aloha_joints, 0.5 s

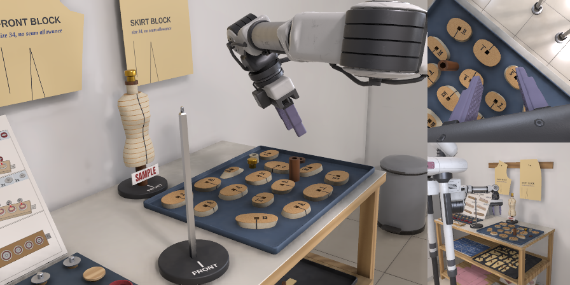R joints -73 98 91 94 56 90 95, 686 145 952, -19 -41 -89, -90 43 0, 46. Torso joints 629. Base. Camera 69 839 1213, 76 -58 -30, -62 -78 -5
[-1.268, 1.709, 1.596, 1.632, 0.969, 1.579, 1.658, 0.42, 0.629, 0.000, 0.000, 0.000]

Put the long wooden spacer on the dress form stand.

[-1.253, 1.623, 1.633, 1.624, 0.924, 1.353, 1.381, 0.42, 0.630, 0.000, 0.000, 0.000]
